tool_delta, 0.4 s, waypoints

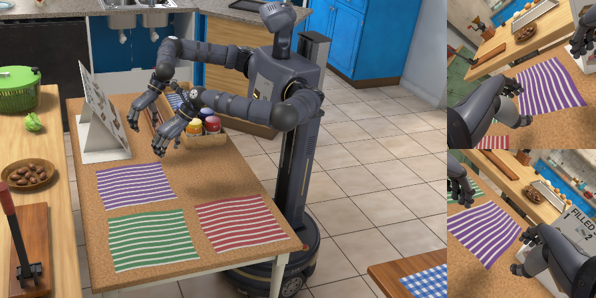R -250 877 1578, 5 100 -9, -82 -1 -57, 56, tips 15 11 125, 21 82 126, 4 82 125, -13 83 122, -28 85 109. L -154 879 1430, -5 99 9, 84 0 55, 56, tips 15 -12 125, 21 -82 125, 4 -83 126, -13 -83 122, -27 -85 109. Base. Camera 1035, 3 52 85, 100 -5 0

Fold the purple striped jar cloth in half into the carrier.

R530526519498500520499t500500500i500500500m500500499r500500500 L460445512499500518501t500500500i500499500m500500500r500500500 B500500500
